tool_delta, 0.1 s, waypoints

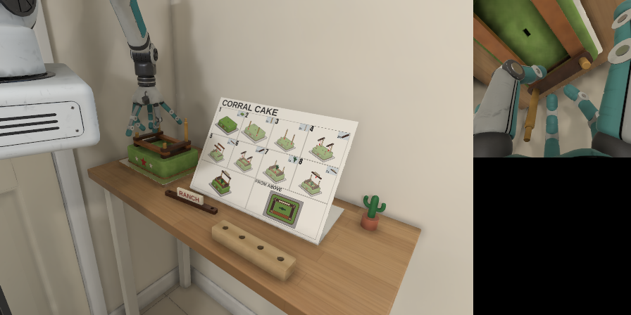R -306 307 987, -1 100 -1, -75 0 66, 36, tips 0 -26 147, 103 -33 137, 15 21 146, -15 21 147, -107 -35 135. Base. Camera 1257, 1 39 92, 100 -3 0

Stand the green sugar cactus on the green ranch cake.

R521448453500500534499t500500500i510497492m500501500r500500500l494498495 B500500500
